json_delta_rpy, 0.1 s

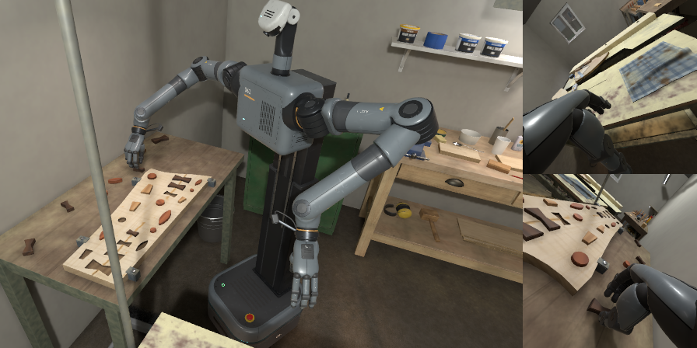R 390 -512 884, 0 0 -100, 79 62 0, 26, tips 17 25 123, 25 68 124, 6 68 124, -13 40 67. L 322 456 984, 1 0 -100, -60 -80 0, 96, tips 17 13 122, 29 -106 123, 6 -107 125, -18 -107 121. Base. Camera 832 808 1725, -57 -62 -54, -77 63 11

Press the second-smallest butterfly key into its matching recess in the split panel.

{"right": {"grip": 0.28}}
